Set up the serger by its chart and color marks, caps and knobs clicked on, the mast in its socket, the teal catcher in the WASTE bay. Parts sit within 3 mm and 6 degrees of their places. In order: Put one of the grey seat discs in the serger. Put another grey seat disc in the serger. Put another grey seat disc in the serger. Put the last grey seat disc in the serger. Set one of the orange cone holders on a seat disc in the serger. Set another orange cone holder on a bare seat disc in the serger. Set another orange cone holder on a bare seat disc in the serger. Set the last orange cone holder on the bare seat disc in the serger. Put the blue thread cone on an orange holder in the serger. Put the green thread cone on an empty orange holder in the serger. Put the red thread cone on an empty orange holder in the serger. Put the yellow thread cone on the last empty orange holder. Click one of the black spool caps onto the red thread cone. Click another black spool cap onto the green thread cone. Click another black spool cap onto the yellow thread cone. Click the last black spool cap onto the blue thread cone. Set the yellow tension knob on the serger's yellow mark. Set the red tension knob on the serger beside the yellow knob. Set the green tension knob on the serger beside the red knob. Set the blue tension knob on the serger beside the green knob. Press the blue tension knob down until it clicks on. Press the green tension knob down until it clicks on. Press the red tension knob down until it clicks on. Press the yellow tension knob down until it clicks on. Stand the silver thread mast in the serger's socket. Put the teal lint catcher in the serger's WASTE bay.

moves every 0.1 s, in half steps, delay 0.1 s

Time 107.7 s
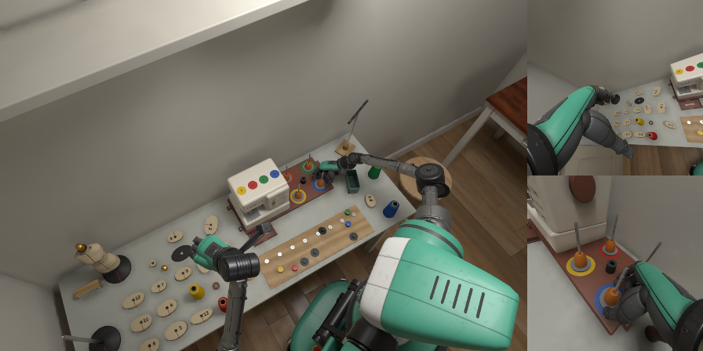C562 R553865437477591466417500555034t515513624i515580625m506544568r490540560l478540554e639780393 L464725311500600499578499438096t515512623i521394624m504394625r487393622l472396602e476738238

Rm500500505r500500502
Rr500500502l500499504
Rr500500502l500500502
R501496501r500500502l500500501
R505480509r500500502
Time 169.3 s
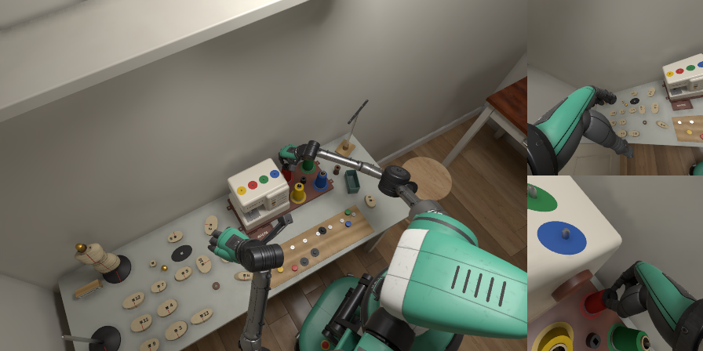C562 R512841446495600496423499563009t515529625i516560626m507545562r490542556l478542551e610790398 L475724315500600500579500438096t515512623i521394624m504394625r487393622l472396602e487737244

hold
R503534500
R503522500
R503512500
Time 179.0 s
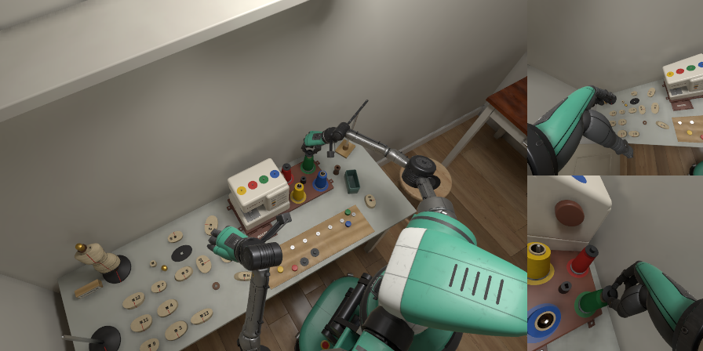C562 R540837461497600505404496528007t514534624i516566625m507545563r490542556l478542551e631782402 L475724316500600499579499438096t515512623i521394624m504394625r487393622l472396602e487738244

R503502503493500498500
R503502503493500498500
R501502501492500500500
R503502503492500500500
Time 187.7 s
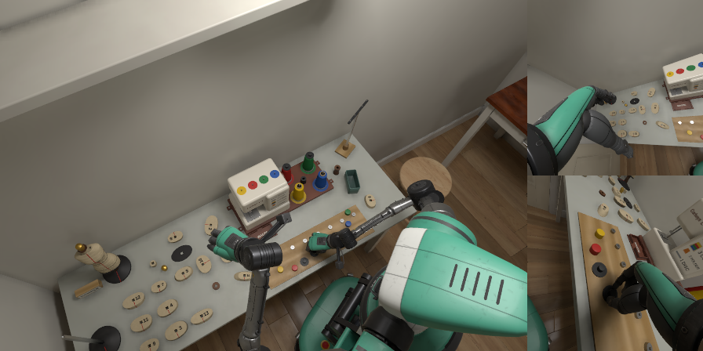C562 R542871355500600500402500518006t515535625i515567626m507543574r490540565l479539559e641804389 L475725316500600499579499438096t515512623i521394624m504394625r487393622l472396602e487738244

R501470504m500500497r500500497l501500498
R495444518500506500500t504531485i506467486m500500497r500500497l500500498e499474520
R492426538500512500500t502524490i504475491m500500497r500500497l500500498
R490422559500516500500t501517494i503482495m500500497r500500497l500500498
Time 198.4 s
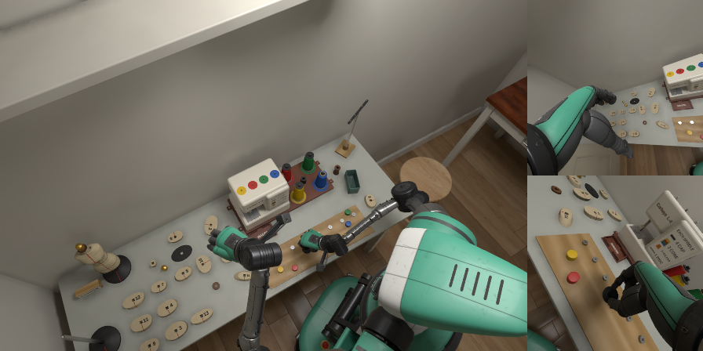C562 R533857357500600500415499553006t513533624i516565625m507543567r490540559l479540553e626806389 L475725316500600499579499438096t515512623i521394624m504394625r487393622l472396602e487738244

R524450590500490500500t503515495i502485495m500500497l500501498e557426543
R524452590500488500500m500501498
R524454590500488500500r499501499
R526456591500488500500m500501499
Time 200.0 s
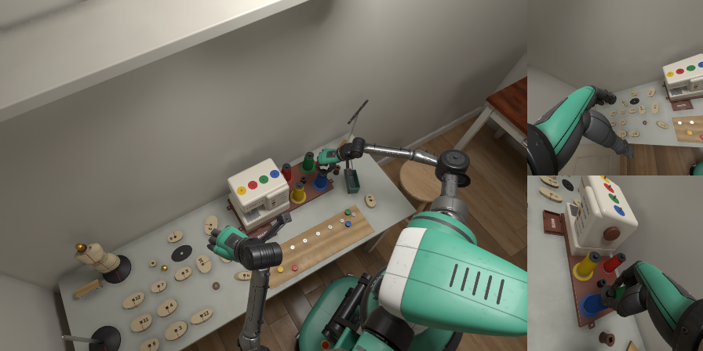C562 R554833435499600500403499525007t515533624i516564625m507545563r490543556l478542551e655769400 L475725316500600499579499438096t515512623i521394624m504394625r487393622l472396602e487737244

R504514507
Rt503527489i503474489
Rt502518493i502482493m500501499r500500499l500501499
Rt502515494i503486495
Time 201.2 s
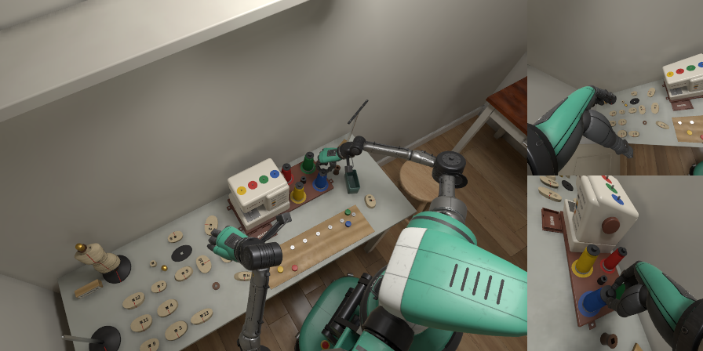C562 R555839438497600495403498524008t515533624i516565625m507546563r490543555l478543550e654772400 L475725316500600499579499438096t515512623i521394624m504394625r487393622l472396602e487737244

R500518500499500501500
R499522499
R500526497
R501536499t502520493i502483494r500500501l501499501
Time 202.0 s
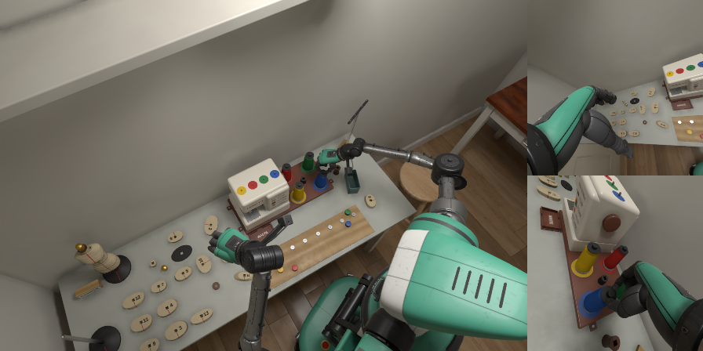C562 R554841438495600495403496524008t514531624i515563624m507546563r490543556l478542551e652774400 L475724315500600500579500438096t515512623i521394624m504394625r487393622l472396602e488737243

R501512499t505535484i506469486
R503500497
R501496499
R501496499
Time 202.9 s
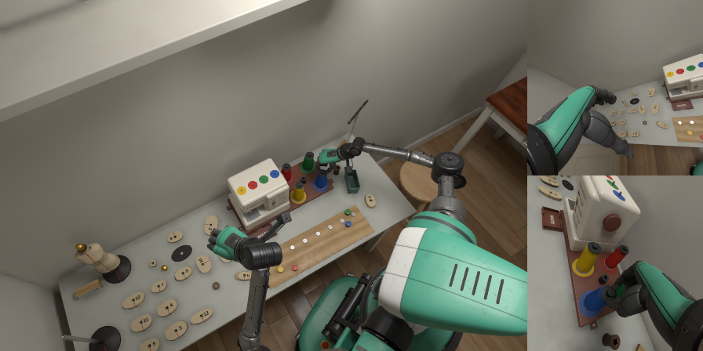C562 R555841438496600494403498524007t514533624i515564625m507546563r490543556l478542551e653773400 L475724316500600499579499438096t515512623i521394624m504394625r487393622l472396602e487737244

Rt501494500i500503500m500499508r500497506l501498506
Rt500486500i499510500m500498507r500498509l500499505
Rt501484500i500511500m500498505l500499503
Rt500490500m500499504l500500502
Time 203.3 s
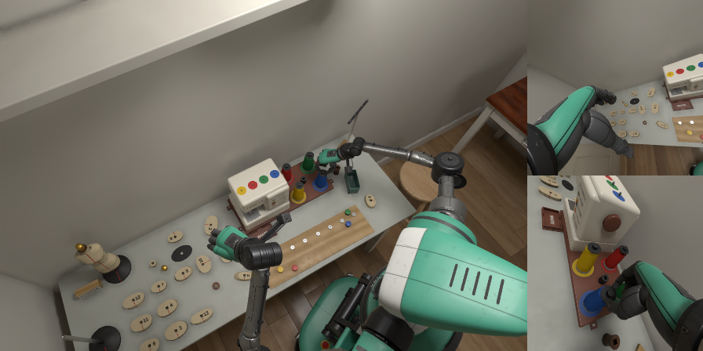C562 R555841438496600494403498524017t515525624i515570625m507543570r490540564l479540556e653773400 L475724316500600499579499438096t515512623i521394624m504394625r487393622l472396602e487737244

Rt500497500i500502500m499501503
Rr500500501l500500502
R500488500
R499468499t500501500
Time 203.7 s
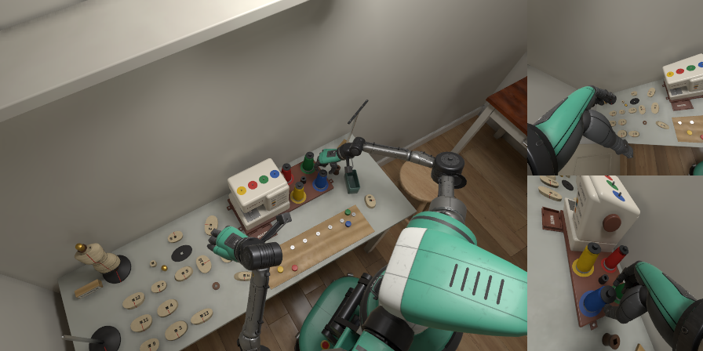C562 R555841438496600493403498524026t515519624i515575625m506543574r490540566l478539558e653773400 L475725316500600499579499438096t515512623i521394624m504394625r487393622l472396602e487737244

R492454483l500500501
R477454456
R465464431501500499500
R454478414e491492505
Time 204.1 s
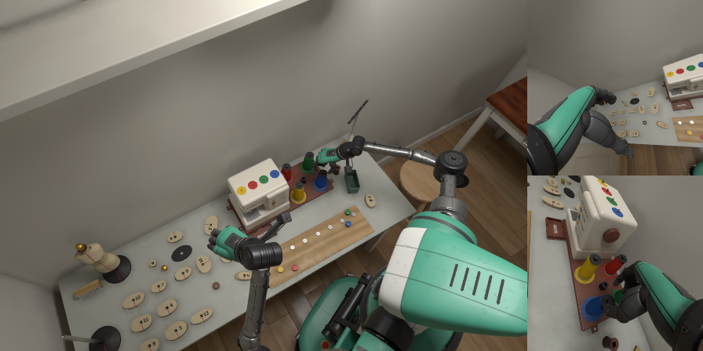C562 R551832432496600494403498524025t515519624i515575625m506543574r490540566l478539559e654771400 L475724316500600499579499438096t515512623i521394624m504394625r487393622l472396602e487737244

R449492405e484504507
R448498404503500500500
R450508404
R450512404
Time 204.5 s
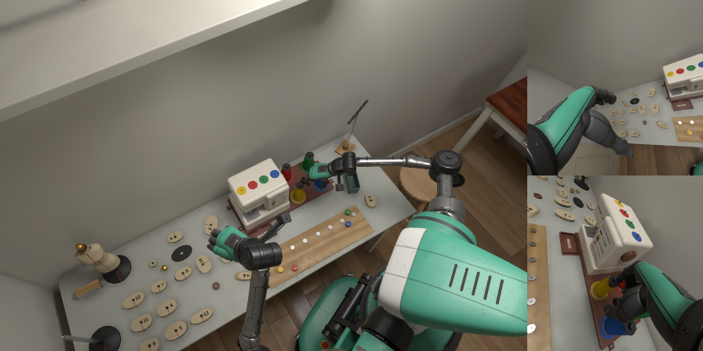C562 R541830411497600496403498524025t515519624i515575625m506543574r490540566l478539559e651772401 L475725316500600499579499438096t515512623i521394624m504394625r487393622l472396602e487738244

R450516404501500499500
R450516404
R450518404501500499500
R452520402
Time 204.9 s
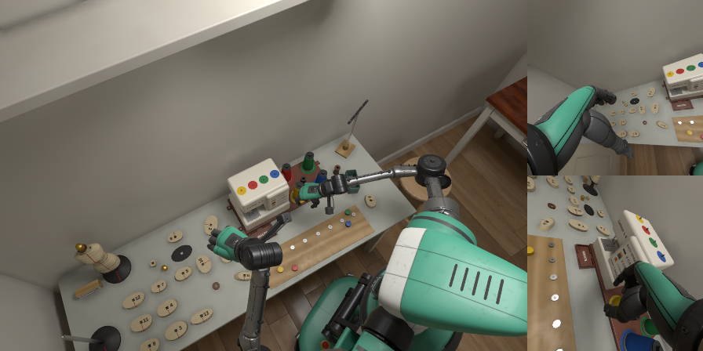C562 R530833391498600497403499524025t515519624i515575625m506543574r490540566l478539559e641780402 L475724316500600499579499438096t515512623i521394624m504394625r487393622l472396602e487738244

R453522404503500500500e431542491
R452522405
R452524405503500500500
R453526407501500499500
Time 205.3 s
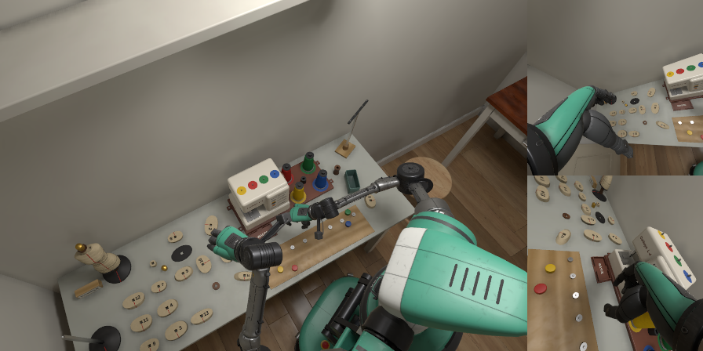C562 R520838370499600498403499524025t515519624i515575625m506543574r490540566l478539559e626790400 L475724316500600499579499438096t515512623i521394624m504394625r487393622l472396602e488737244

R453528407501500499500
R453530407e423536460
R456534410
R460536417503498500500
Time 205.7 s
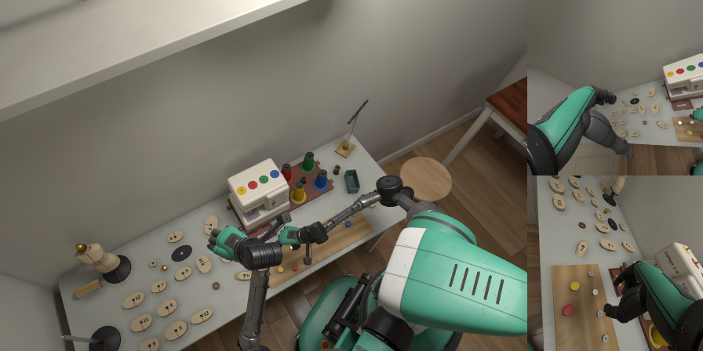C562 R510845350500600499403500524025t515519624i515575625m506543574r490540566l478539559e609799392 L475724316500600499579499438096t515512623i521394624m504394625r487393622l472396602e487737244

R468538431
R477534453
R488526473
R496512490
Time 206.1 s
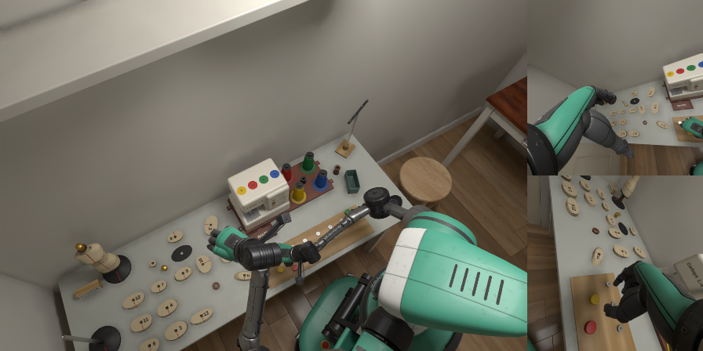C562 R504852337500600500403500523025t515519624i515575625m506543574r490540566l478539559e598805382 L475725316500600499579499438096t515512623i521394624m504394625r487393622l472396602e487737244

hold
hold
hold
R500520500
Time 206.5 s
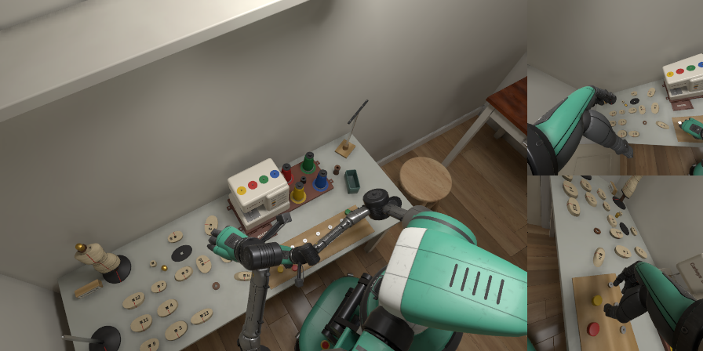C562 R504853336500600500403500524025t515519624i515575625m506543574r490540566l478539559e598806381 L475724316500600499579499438096t515512623i521394624m504394625r487393622l472396602e487737244

R501544499
R504562499e506514492
R503568500e506514489
R501560501e506514489
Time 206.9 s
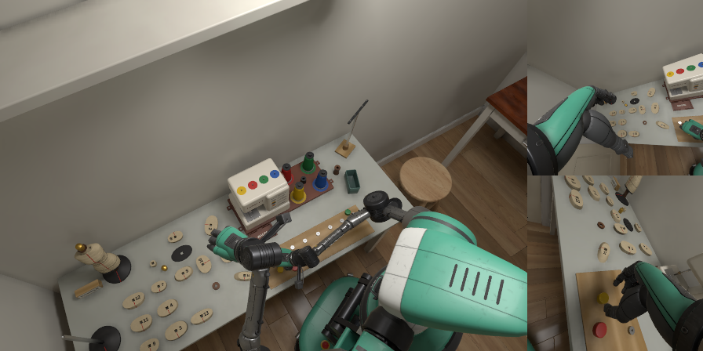C562 R504863336500600500403500524025t515519624i515575625m506543574r490540566l478539559e599808380 L475725316500600499579499438096t515512623i521394624m504394625r487393622l472396602e487738244

R501544501
R503524500
hold
hold
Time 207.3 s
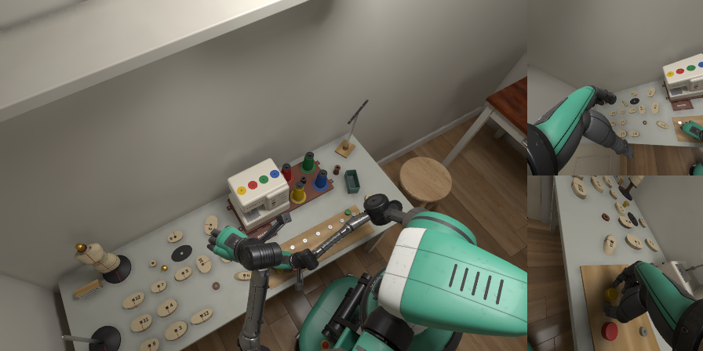C562 R504871336500600500403500524025t515519624i515575625m506543574r490540566l478539559e599810378 L475725316500600499579499438096t515512623i521394624m504394625r487393622l472396602e487738244

Rt500502500i500498500
R500500500t500508500i500493500
Rt500511500i500489500
Rt500511500i500489500
Ri500491500
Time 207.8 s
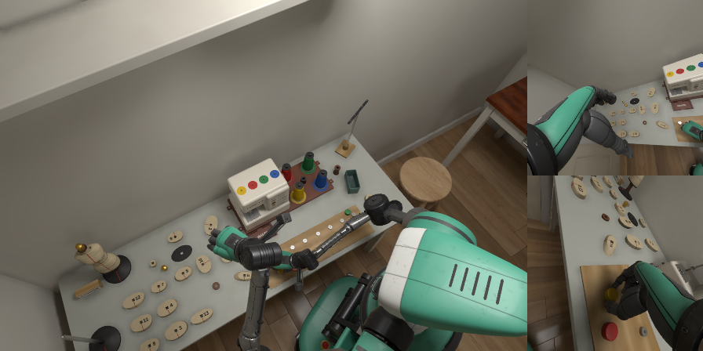C562 R504871336500600500403500524013t515528624i515567625m506543574r490540566l478539559e599810378 L475725316500600499579499438096t515512623i521394624m504394625r487393622l472396602e487738244

Rt500502499i500497499r500500499
Rt501507497i502492497m500500497r500500497l501500498
Rt501512496i502488496
R500496500m500500497r500500497l501501497
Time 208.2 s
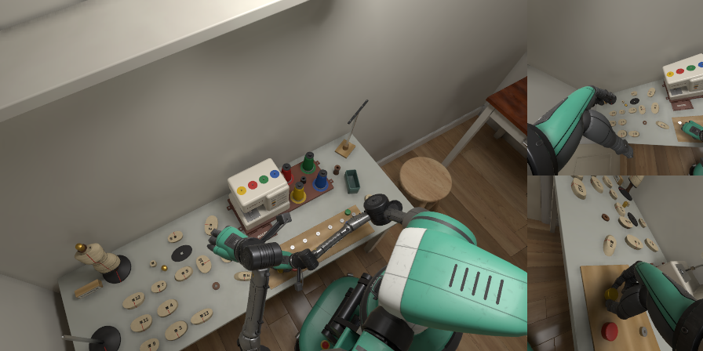C562 R504871336500600500403500524011t515528624i516565625m506544572r490540564l479539558e599810378 L475725316500600499579499438096t515512623i521394624m504394625r487393622l472396602e487738244

R499476501t501514496i501487496m500500497r500500497
R494454508m500500497r500500497l501500498
R484432526500502500500m500500497r500500497l500500498
R473418542500506500500t501513497m500500497r500500497l500500498
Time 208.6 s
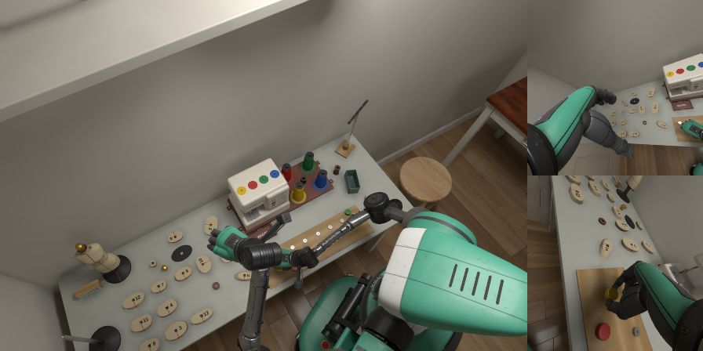C562 R503865337500600500403500524010t515529624i515565625m506544569r490540561l479540556e599809379 L475725316500600499579499438096t515512623i521394624m504394625r487393622l472396602e487738244

R467414553500506500500e481460526
R466418557500506500500m500500497r500501497l500501498e479458525
R463416560500508500500e478460521
R464418558500510500500m500501497l500501498
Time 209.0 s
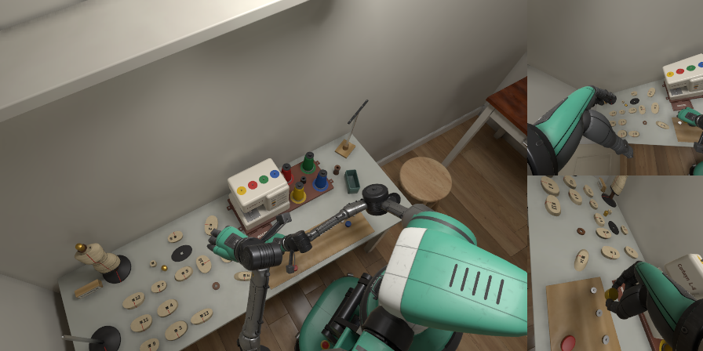C562 R496847349499600500404499528010t515529624i515565625m506544565r491541558l479541553e596802384 L475724316500600499579499438096t515512623i521394624m504394625r487393622l472396602e487737244

R466416557500508500500
R467414559500508500500r499501499l500501499
R467414559500510500500
R467416559500510500500
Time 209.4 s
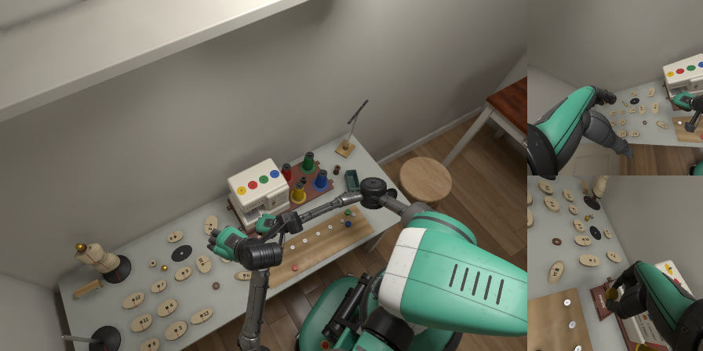C562 R489828362499600500406500534011t515529624i515565625m506545563r490541556l478542551e591794387 L475725316500600499579499438096t515512623i521394624m504394625r487393622l472396602e487738244

R467420561500510500500r500502499
R464424567500510500500e472452505
R461434575501510501500e472450502
R458446581503508500500
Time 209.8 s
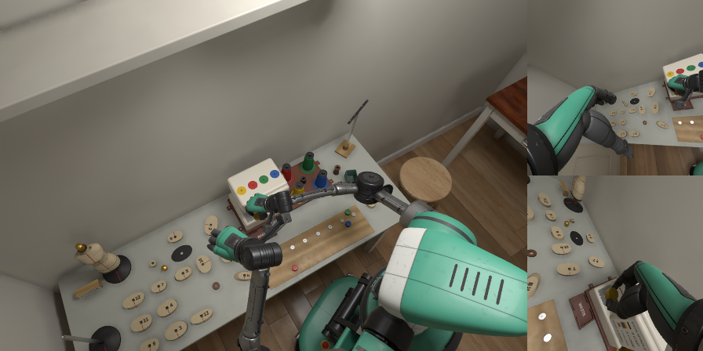C562 R482814373500600499409500540011t515529624i515565625m506545563r490543556l478542551e585785388 L475725316500600499579499438096t515512623i521394624m504394625r487393622l472396602e487738244

R455460586501508501500
R451476588500506500500
R454494585501506501500
R460510574501504501500
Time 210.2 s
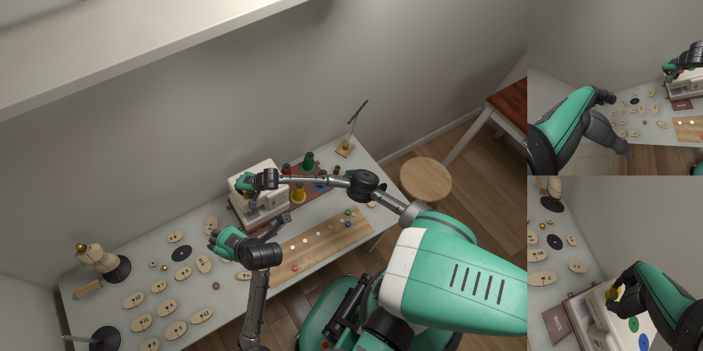C562 R471804394500600499411501546011t515529624i515565625m506545563r490543556l478542551e577775386 L475725316500600499579499438096t515512623i521394624m504394625r487393622l472396602e487737244

R472526552
R485532528
R495522513
R498508504
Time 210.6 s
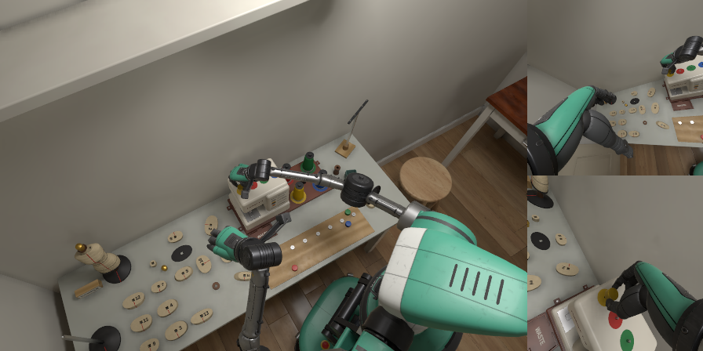C562 R465810403500600499412500547011t515529624i515565625m506545563r490543556l478542551e571772380 L475725316500600499579499438096t515512623i521394624m504394625r487393622l472396602e487737244

hold
hold
R501508499499500501500
R503514497497500500500
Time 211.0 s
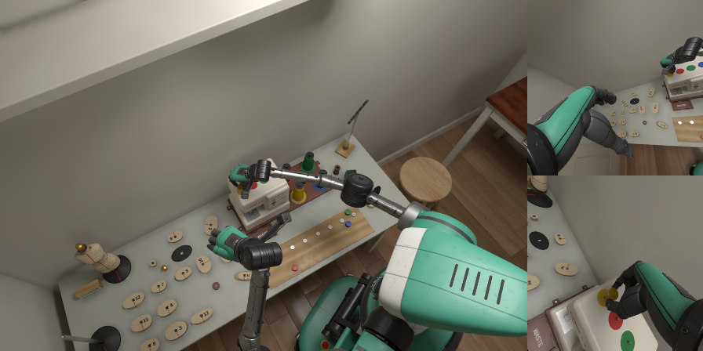C562 R465810404499600500412500547011t515529624i515565625m506545563r490543556l478542551e571772380 L475725316500600499579499438096t515512623i521394624m504394625r487393622l472396602e488737244

R503516497497500500500
R501516499
R500514500
R500512500t500513496
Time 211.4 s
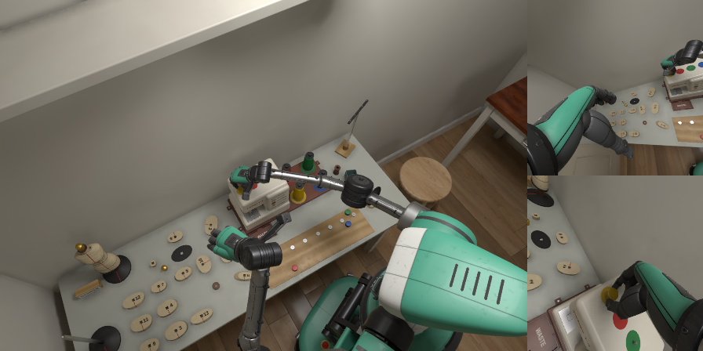C562 R466814403499600498412500547011t515529624i515565625m506545563r490543556l478542551e571774380 L475725316500600499579499438096t515512623i521394624m504394625r487393622l472396602e487737244

R500508500
hold
R500506500
hold
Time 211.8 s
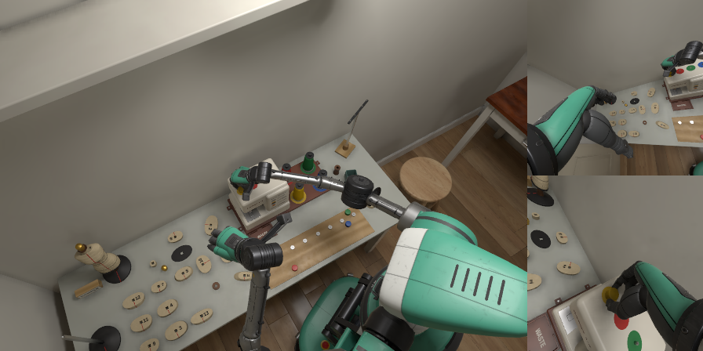C562 R466814403499600498412500547011t515529624i515565625m506545563r490543556l478542551e571774380 L475724316500600499579499438096t515512623i521394624m504394625r487393622l472396602e487737244

R499500501
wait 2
R500502500
R500500500
hold
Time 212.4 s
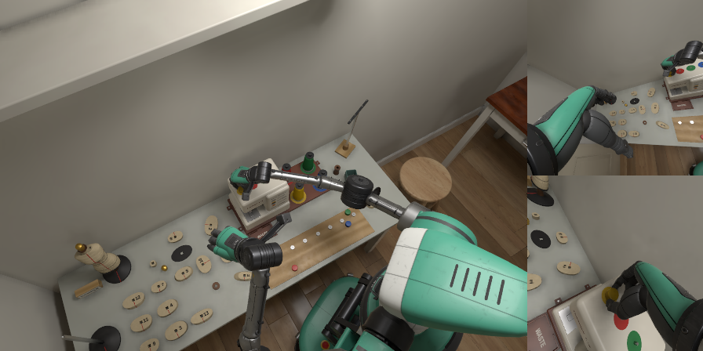C562 R465814403499600498412500547011t514529624i515564625m506545563r490543556l478542551e571774380 L475724316500600499579499438096t515512623i521394624m504394625r487393622l472396602e487737244

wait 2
Ri502488497
Rt501506499i501494499
Rt500499500i500501500
hold
Rt500499500i500501500
Rt500498500i500502500
Rt500497500i500503500
Rt500492500i500507500m500499505r500499502l500500502
Rt501494500m500498507r500498506l501498505
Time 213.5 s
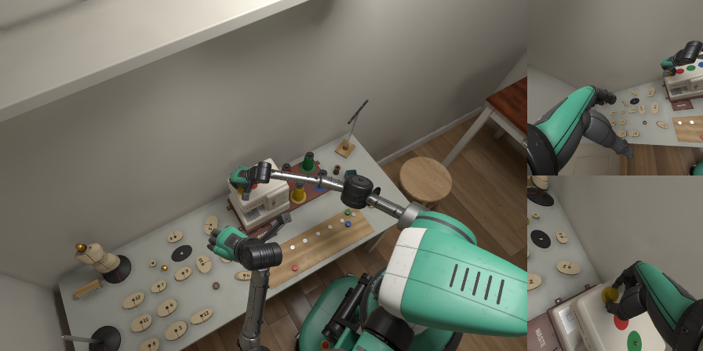C562 R465814403499600498412500547016t514525624i515568625m506545563r490543556l478542551e571774380 L475725316500600499579499438096t515512623i521394624m504394625r487393622l472396602e487737244

Rm500498507r500498504l500498503
Ri500502500m500500506r500498506l501498505
R501488499m500501504r500499505
R503474497m500501503l501499504
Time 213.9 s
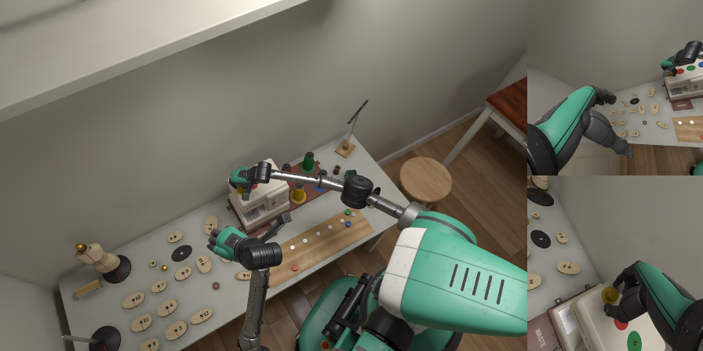C562 R465814403499600498412500547024t515520624i515574625m506543571r490541561l478540556e571774380 L475725316500600499579499438096t515512623i521394624m504394625r487393622l472396602e487737244

R513460482r500500502l500500502
R529456461r500500501l500500501
R547468442r500500501
R559488428
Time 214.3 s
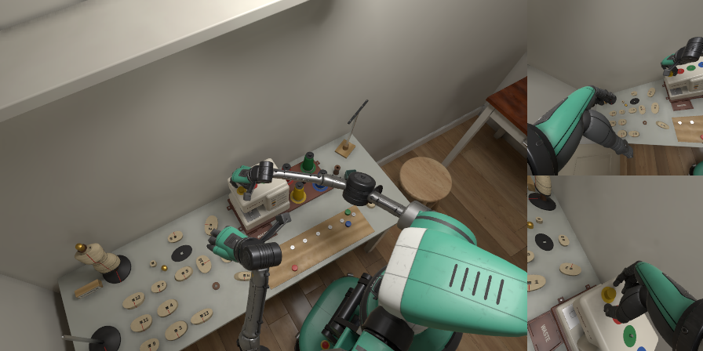C562 R468807399499600499412500547025t515520624i515575625m506543574r490540565l479539559e575774383 L474725316500600499579499438096t515512623i521394624m504394625r487393622l472396602e487737244

R563508421499498499500
R563524421e546534523
R560538424499498499500
R559548425
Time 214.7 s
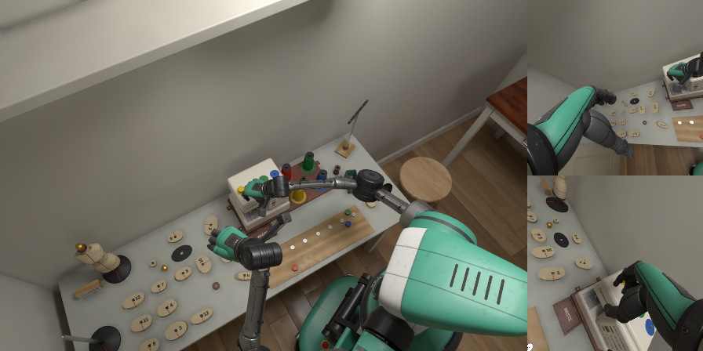C562 R481807383499600499411499546025t515519624i515575625m506543574r490540566l479539559e585782389 L475725316500600499579499438096t515512623i521394624m504394625r487393622l472396602e487737244

R557554427500498497500
R557556429500496497500
R556558431
R554558432500498500500e531532498
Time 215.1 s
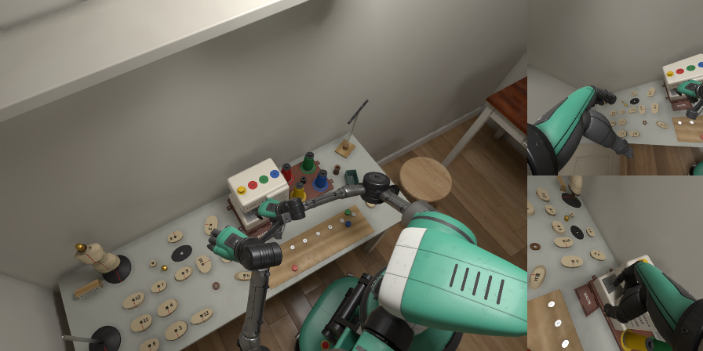C562 R494818368499600499411500545025t515519624i515575625m506543574r490540566l479539559e593791390 L475725316500600499579499438096t515512623i521394624m504394625r487393622l472396602e487737244

R554558432500498500500e528528495
R553558434
R554560435500498497500
R554562435
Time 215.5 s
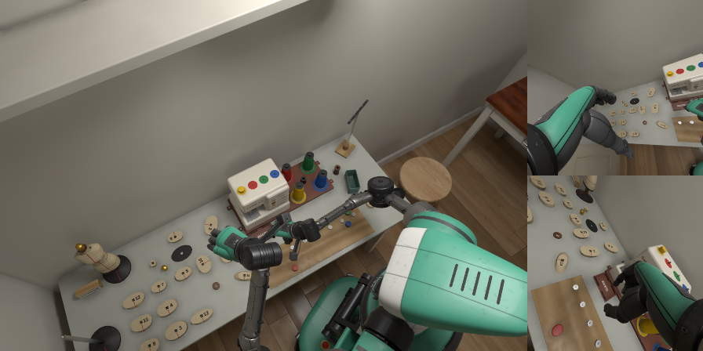C562 R506831354499600500410499544025t515519624i515575625m506543574r490540566l479539559e600798389 L475724316500600499579499438096t515512623i521394624m504394625r487393622l472396602e488737243

R550564439500498500500
R544568445500498500500
R535562459e517524486
R521552475e512514492
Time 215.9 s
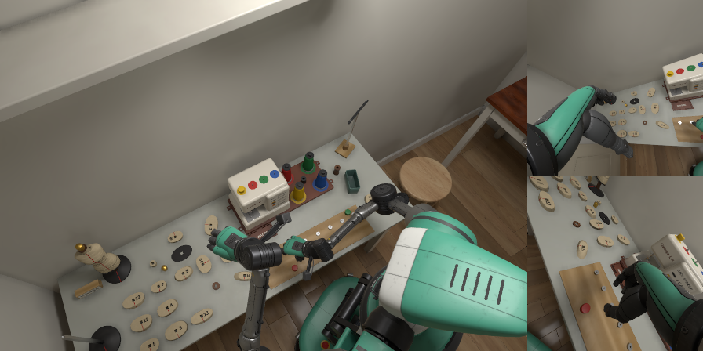C562 R515843342499600500410500543025t515519624i515575625m506543574r490540566l479539559e605805385 L475725316500600499579499438096t515512623i521394624m504394625r487393622l472396602e487737243

R507534490
R503514497
hold
R500500500
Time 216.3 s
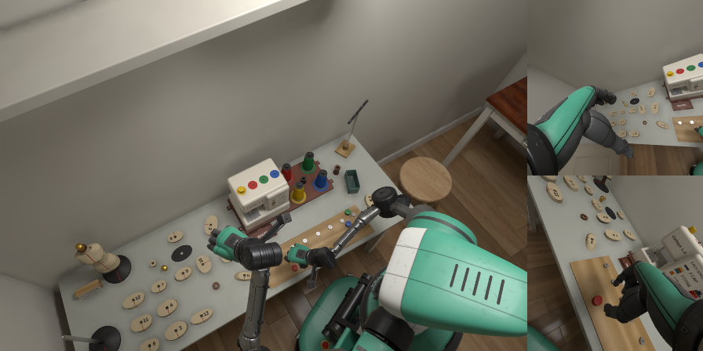C562 R519853337500600500410500543025t515519624i515575625m506543574r490540566l479539559e607807384 L475724316500600499579499438096t515512623i521394624m504394625r487393622l472396602e488737243

hold
R500512500
R501534501
R501556501
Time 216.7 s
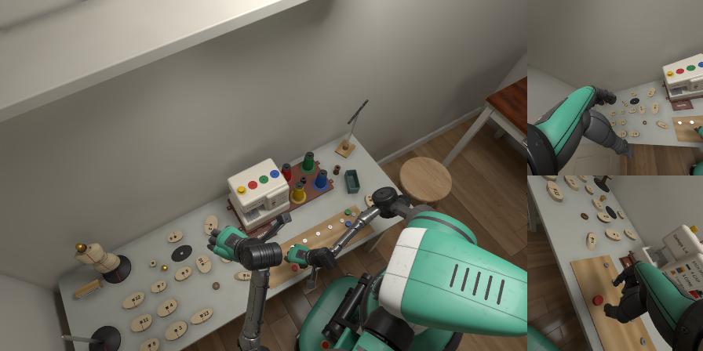C562 R519855337500600500410500543025t515519624i515575625m506543574r490540566l479539559e607808384 L475725316500600499579499438096t515512623i521394624m504394625r487393622l472396602e488737243

R501570501
R501568501
R501556501
R500532500e500504497
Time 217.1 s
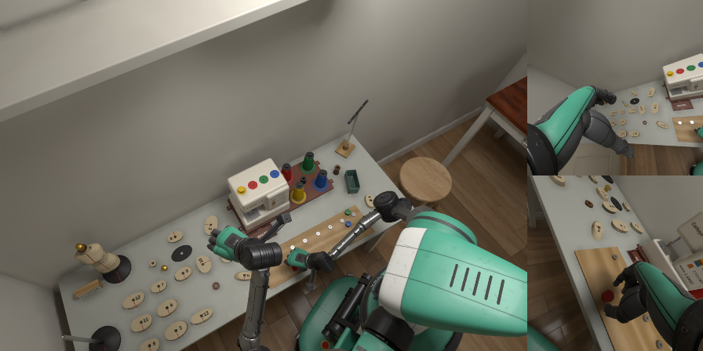C562 R519869338500600500410500543025t515519624i515575625m506543574r490540566l479539559e609811381 L475725316500600499579499438096t515512623i521394624m504394625r487393622l472396602e487737243

R500512500
hold
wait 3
Rt500503500i500497500
Rt500508500i500492500
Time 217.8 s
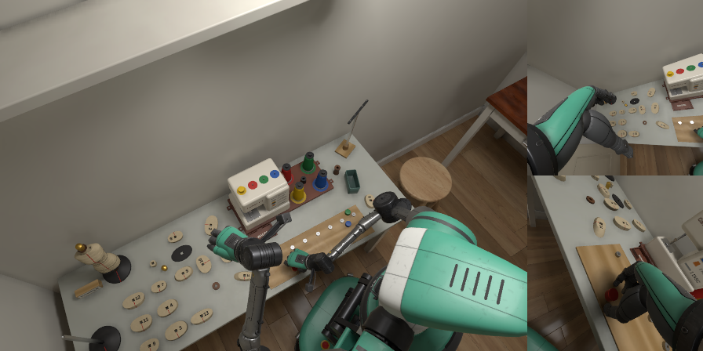C562 R519872338500600500410500543025t515519624i515575625m506543574r490540566l479539559e609812380 L475724316500600499579499438096t515512623i521394624m504394625r487393622l472396602e487737244

Rt500511500i500489500
Rt500510500i501489500
hold
Rt500502499i500496498r500500499
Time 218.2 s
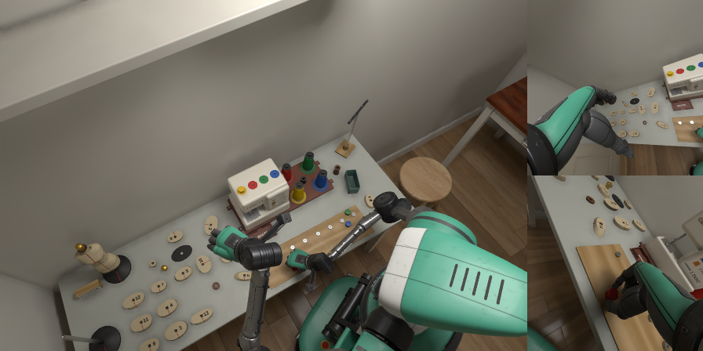C562 R519872338500600500410500543012t515528624i515566625m506543574r490540566l479539559e609812380 L475725316500600499579499438096t515512623i521394624m504394625r487393622l472396602e487737244

R501500499500498500500t501508497i501491496m500500497r500500497l500500497
Rt501512496i501488496l501500497
R500494500m500500497r500500497
R496474504t501513496i502488497m500500497r500500497l501501498
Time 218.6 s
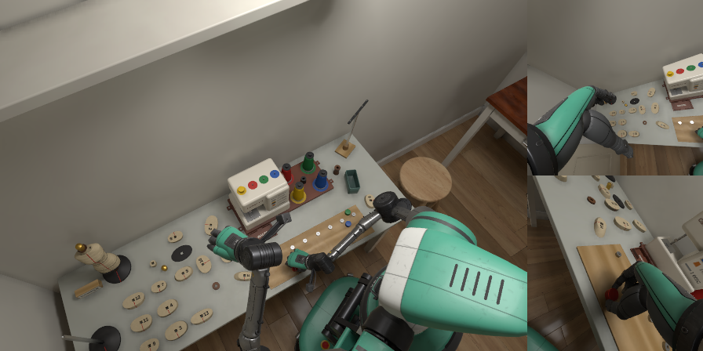C562 R519872338500600500409500542011t515528624i515564624m506544572r490540563l479539557e609812381 L475725316500600499579499438096t515512623i521394624m504394625r487393622l472396602e487737244

R491450511m500500497l501500498
R482428528m500500497r500500497l500500498
R473414545t501512497m500500497r500500497l500500498
R466412554e482460531
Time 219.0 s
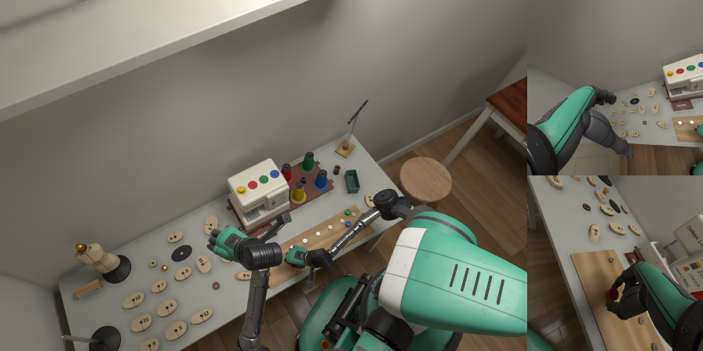C562 R517862341499600500409500542010t515529624i516564625m506544568r490540560l479539555e609809383 L475725316500600499579499438096t515512623i521394624m504394625r487393622l472396602e487737244

R463416560500502500500m500500497r500501498l500501498e482456531
R461416564
R464418564
R466418566t501513497m500501498r499501499l500501499
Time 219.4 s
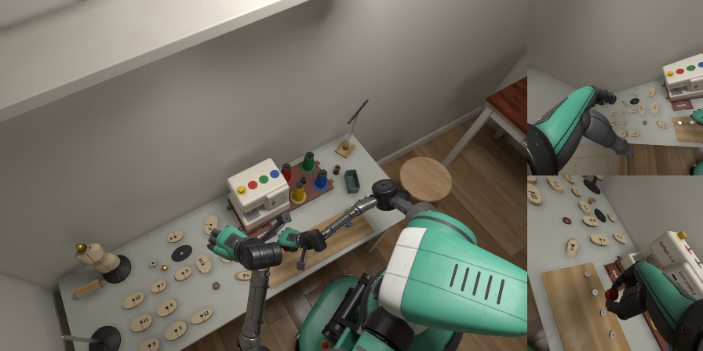C562 R511846351499600500410500543011t515529624i516564625m506544565r490541558l479540553e605800389 L475724316500600499579499438096t515512623i521394624m504394625r487393622l472396602e488737243

R466418566
R464418567
R463420568r500501499
R463424571e477456514
